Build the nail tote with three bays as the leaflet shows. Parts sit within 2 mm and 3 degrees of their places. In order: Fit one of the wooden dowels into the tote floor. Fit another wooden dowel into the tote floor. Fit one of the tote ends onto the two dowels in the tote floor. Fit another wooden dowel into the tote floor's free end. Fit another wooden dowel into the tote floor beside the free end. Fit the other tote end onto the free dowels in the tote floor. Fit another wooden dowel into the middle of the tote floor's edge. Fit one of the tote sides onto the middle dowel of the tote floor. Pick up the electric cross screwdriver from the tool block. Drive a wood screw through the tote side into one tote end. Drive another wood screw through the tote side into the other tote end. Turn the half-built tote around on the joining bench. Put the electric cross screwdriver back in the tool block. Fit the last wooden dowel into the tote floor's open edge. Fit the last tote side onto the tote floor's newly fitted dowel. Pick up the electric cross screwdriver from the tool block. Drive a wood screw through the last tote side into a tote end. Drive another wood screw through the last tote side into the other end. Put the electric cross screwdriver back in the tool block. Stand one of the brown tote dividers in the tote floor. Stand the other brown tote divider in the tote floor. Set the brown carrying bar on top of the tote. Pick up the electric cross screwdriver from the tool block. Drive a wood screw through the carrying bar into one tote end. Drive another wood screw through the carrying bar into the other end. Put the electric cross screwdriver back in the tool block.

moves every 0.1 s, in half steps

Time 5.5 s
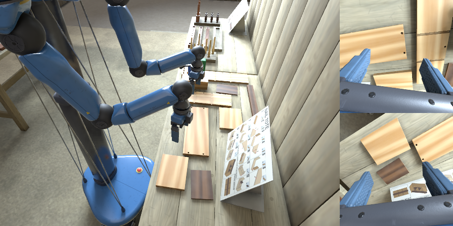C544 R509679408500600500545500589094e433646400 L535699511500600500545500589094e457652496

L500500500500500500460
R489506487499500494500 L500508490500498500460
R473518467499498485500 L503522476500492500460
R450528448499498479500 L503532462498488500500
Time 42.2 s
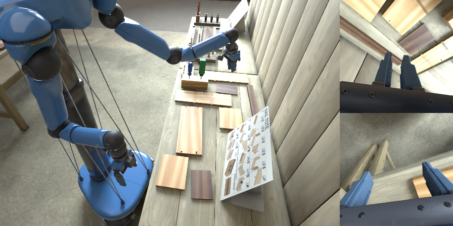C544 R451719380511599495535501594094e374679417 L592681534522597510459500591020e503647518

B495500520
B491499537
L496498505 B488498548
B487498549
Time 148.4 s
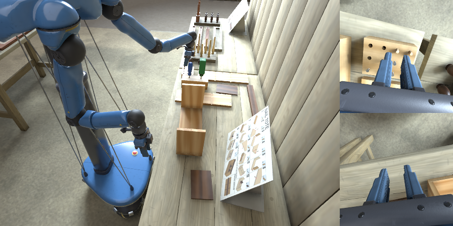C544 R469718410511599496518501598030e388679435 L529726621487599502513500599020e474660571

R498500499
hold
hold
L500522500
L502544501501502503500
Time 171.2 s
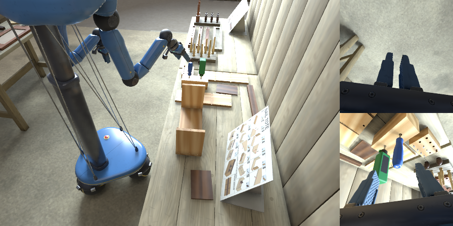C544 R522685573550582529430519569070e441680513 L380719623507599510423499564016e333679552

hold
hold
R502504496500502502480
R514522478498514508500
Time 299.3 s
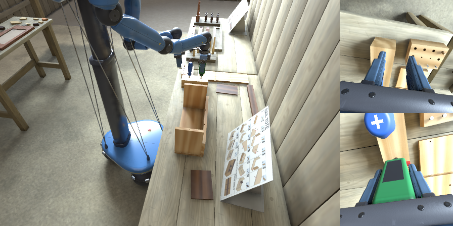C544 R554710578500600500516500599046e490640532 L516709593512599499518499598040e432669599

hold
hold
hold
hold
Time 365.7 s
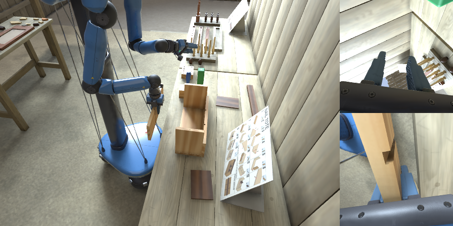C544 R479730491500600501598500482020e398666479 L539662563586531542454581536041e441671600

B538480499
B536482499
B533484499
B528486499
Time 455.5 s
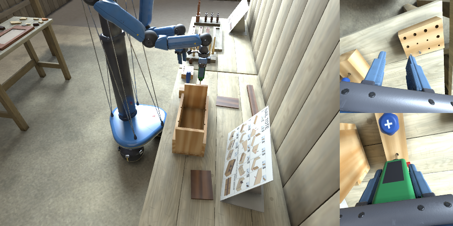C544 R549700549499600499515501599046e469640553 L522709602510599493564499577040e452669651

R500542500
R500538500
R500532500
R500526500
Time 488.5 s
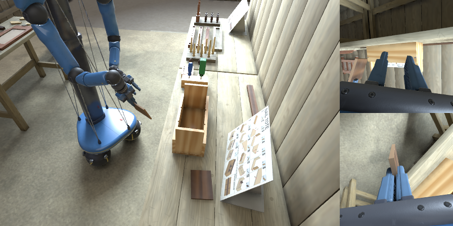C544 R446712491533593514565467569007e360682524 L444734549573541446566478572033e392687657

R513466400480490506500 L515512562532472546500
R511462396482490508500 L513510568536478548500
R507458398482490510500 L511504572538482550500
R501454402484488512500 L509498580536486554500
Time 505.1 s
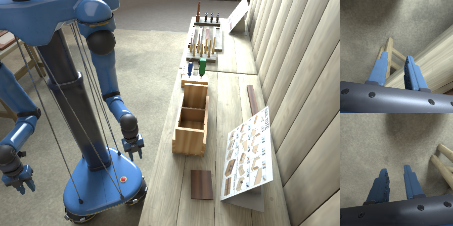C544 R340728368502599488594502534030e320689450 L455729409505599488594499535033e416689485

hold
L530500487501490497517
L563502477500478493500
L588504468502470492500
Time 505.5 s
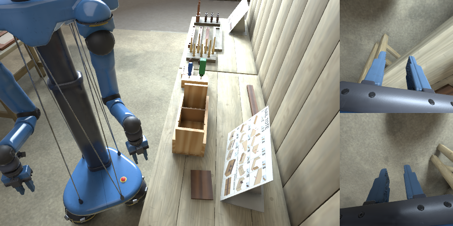C544 R339728367503599488594502534030e320689450 L463729406510599490589496545047e418690480

L602504464502464492500
L608504463501460495500
L606504464501460497500
L607504465502460499500
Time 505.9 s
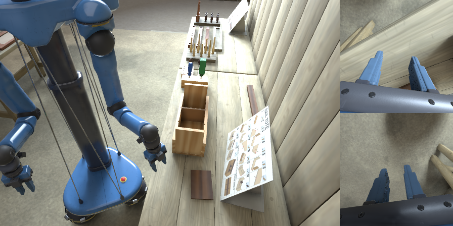C544 R340728367503599488594502534030e320689450 L487731397514599495572493569050e428692463

L607506465502460503500
L604508465500462507500
L604510465501462509500
L604508465502464511500
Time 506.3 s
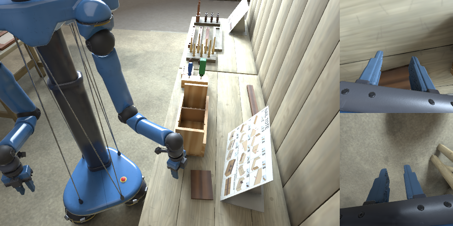C544 R340728367503599488594502534030e320689450 L510733390509600500550496587050e445688446

L603506463500464512500
L603504466499464510500
L599502468501466509500
L582500473499470505500
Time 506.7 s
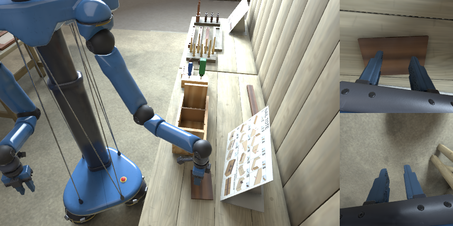C544 R340728367503599488594502534030e320689450 L532734382501600501525499597050e467676432

L561498481497478502500
L532500491498488501500
hold
hold
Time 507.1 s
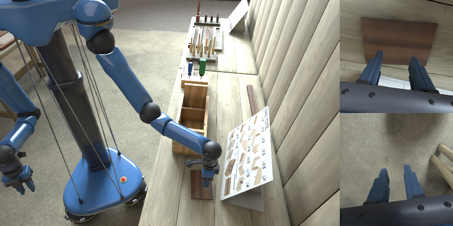C544 R340728367503599488594502534030e320689450 L538734381500600500517500598050e475669428

hold
hold
hold
L502522499
L502544499
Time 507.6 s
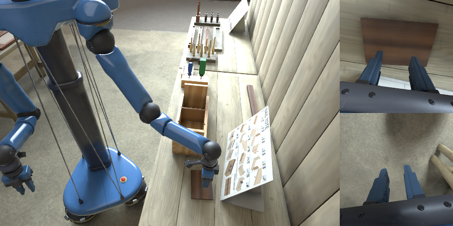C544 R340728367503599488594502534030e320689450 L538736381500600500518500598050e475669428

L501546502
L499538503
L498528501
L497520502
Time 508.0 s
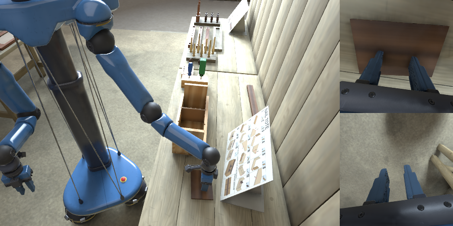C544 R340728367503599488594502534030e320689450 L538744381500600500518500598050e476667427

hold
L493516504500500500500
L472516507
L444516512
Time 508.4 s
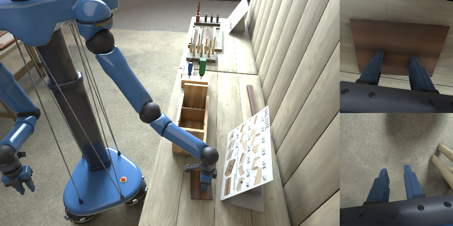C544 R339728367503599488594502534030e320689450 L537744381501600500518500598050e474670429

L430516515
L426516516
L423518515
L424518517
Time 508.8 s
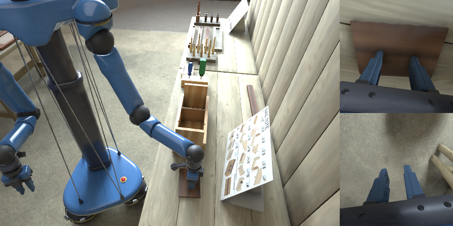C544 R339728367503599488594502534030e320689450 L521744384501600500518500598050e461680436

L426518516
L424518517
L423518515
L423518515
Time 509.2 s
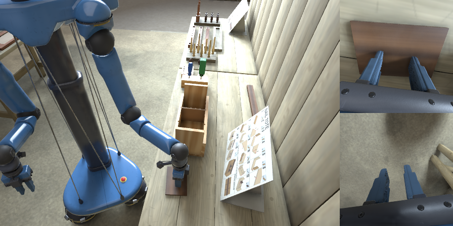C544 R339728367503599488594502534030e320689450 L506744386501600500518500598050e449686443

L421518516
L421518519
L421518519
L422518518
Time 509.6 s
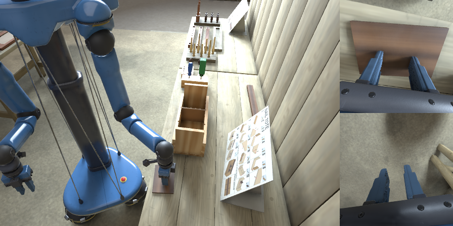C544 R339728367503599488594502534030e320689450 L490744389501600500518500598050e439690451

L432518514
L445518513
L468518509
hold
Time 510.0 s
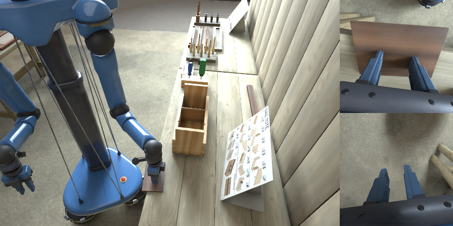C544 R339728367503599488594502534030e320689450 L480744391501600500518500598050e433691456

L493518504
hold
L493512504499500503490
L495488503
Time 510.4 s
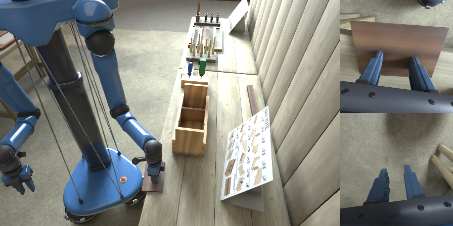C544 R339728367503599488594502534030e320689450 L479744391500600500519500598050e433691456

L498460501501500497500
L496446500501512481500
L484450505502528464500
L466454508502538455500
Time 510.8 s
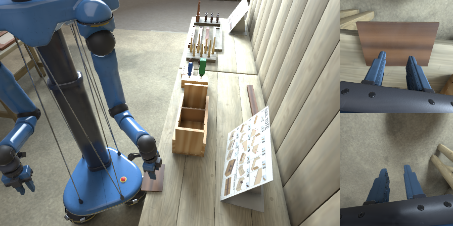C544 R340728367502599488594502534030e320689450 L478735391514599500528496596040e430692459

L448454510503544454500
L441466514510546453500
L444486514517544453500
L453510511525538455500
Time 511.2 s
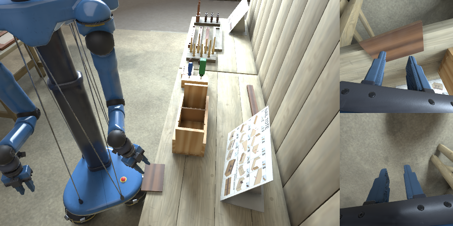C544 R339728367503599488594502534030e320689450 L466727394547588496553475581040e425691474

L467530507531532454500
L480542505535528452500
L487544501536524451500
L491540501535522449500
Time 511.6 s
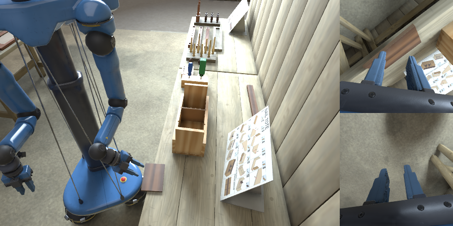C544 R340728367502599488594502534030e320689450 L460735395576565502553437557040e428691473

L492536502535522449500
L493530504535522449500
L497524506535522449500
L499520514538520450500
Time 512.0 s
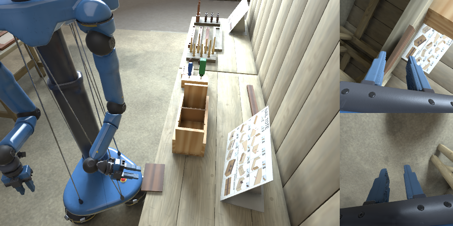C544 R340728367502599488594502534030e320689450 L459742396595530501528408529040e427692465

L503516521537520453500
L508512525533516462500
L509510527526510473500
L506506518515504486500
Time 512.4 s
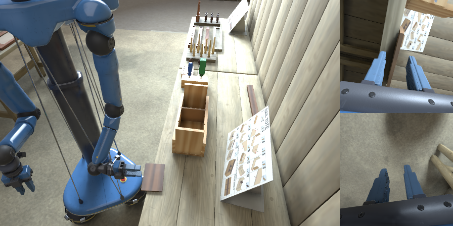C544 R340728367503599488594502534030e320689450 L460745401600501493501400503040e425692461

L504502507
hold
hold
hold
hold
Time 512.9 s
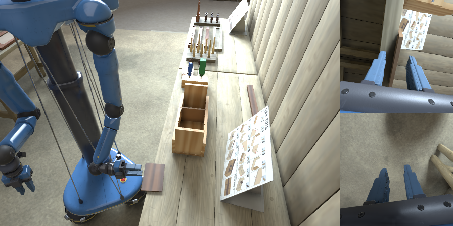C544 R340728367503599488594502534030e320689450 L461745402600500492500400500040e425692461

L499500503
hold
hold
hold
L525498499
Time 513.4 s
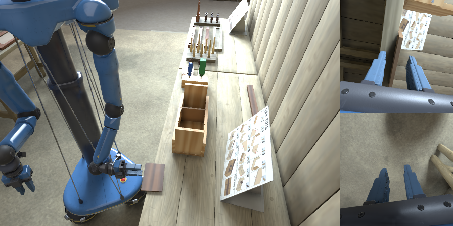C544 R340728367503599488594502534030e320689450 L460745402600500492500400500040e425692461

L549498497
L549498497
L536498498
L518500499500500500500
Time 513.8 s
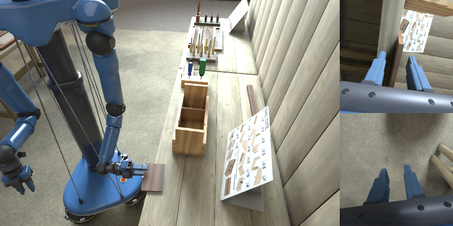C544 R340728367503599488594502534030e320689450 L470745401600500493500400500040e426692464

L504500500
hold
hold
L500500500500500500460
hold
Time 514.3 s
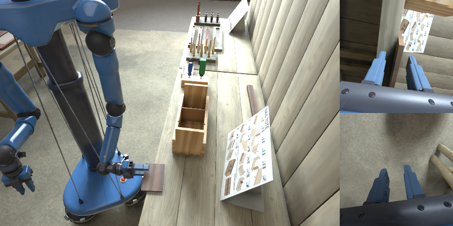C544 R340728367503599488594502534030e320689450 L471745401600500493500400500040e426692464

hold
hold
hold
hold
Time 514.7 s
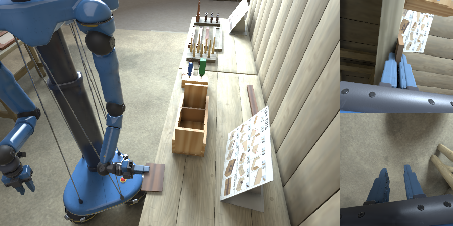C544 R340728367503599488594502534030e320689450 L471745401600500493500400500007e426692464

hold
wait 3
L496484500
L491468501
L491464501
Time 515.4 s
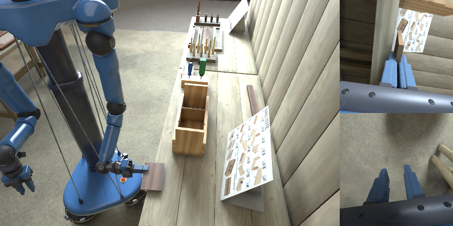C544 R340728367503599488594502534030e320689450 L470741401600500493500400500007e427692466

L494468501
L496480500
hold
hold
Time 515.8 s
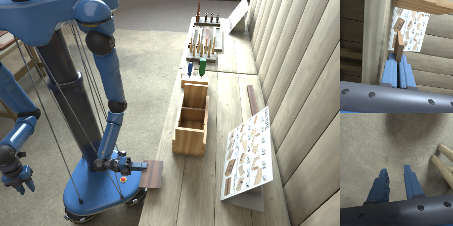C544 R340728367503599488594502534030e320689450 L469737401600500493500400500007e428692469

hold
B497500504
B490498514
B480495528
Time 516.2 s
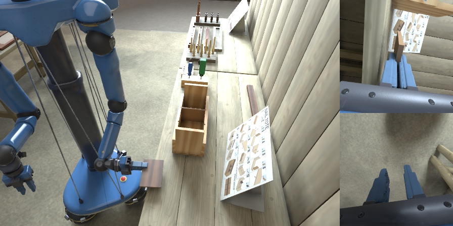C544 R341729368503599489593502536030e320689450 L469738404600500495500400500007e427692471

B470491542
B461488553
B454486563
B451485569
